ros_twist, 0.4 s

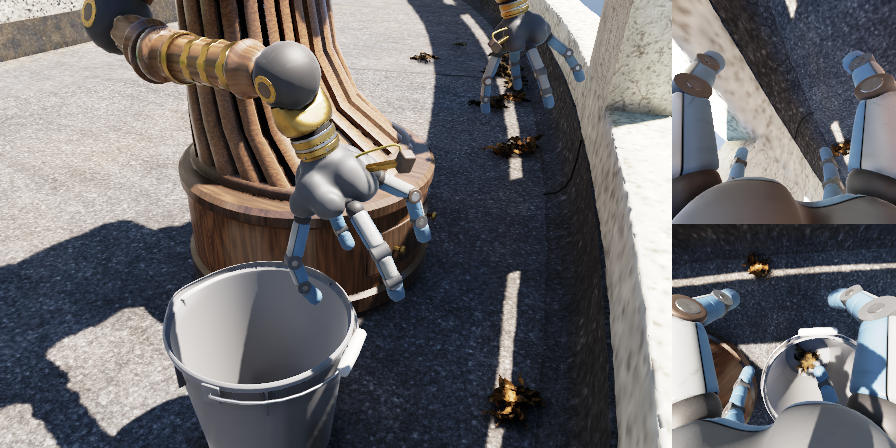R 386 -409 348, 35 14 -93, -55 -77 -32, 160, tips 0 -90 179, 89 0 179, 0 90 179, -90 0 179. L 415 325 403, 35 7 -93, -78 -53 -33, 195, tips 0 110 179, 110 0 179, 0 -110 179, -110 0 179. Camera 679 -972 797, -45 73 -52, 85 53 0

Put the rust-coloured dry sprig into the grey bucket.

right_twist: {linear: {x: 0.172, y: 0.154, z: -0.003}, angular: {x: 0.05, y: -0.30, z: 0.46}}
right_gripper: {position: 0.160}
right_thumb: {thumb_x: 0.000, thumb_y: 0.000, thumb_z: 0.000}
right_index: {index_x: 0.000, index_y: 0.000, index_z: 0.000}
right_middle: {middle_x: 0.000, middle_y: 0.000, middle_z: 0.000}
right_ring: {ring_x: 0.000, ring_y: 0.000, ring_z: 0.000}
left_twist: {linear: {x: -0.026, y: -0.015, z: 0.001}, angular: {x: 0.12, y: -0.40, z: 0.01}}
left_gripper: {position: 0.195}
left_thumb: {thumb_x: 0.000, thumb_y: 0.000, thumb_z: 0.000}
left_index: {index_x: 0.000, index_y: 0.000, index_z: 0.000}
left_middle: {middle_x: 0.000, middle_y: 0.000, middle_z: 0.000}
left_ring: {ring_x: 0.000, ring_y: 0.000, ring_z: 0.000}
